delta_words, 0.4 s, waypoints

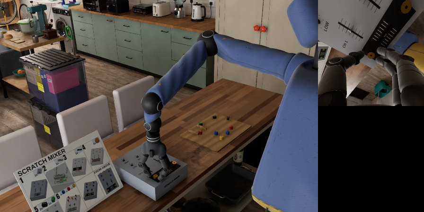R -62 980 1270, -1 100 -1, 97 0 -23, 33, tips 0 -30 177, 15 26 178, -15 25 178. Base. Camera 1087, -2 45 89, 100 5 0

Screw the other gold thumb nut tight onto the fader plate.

R left 1 near 1 tipaway 0 close 3t500503500i500500500m500501500 B500500500
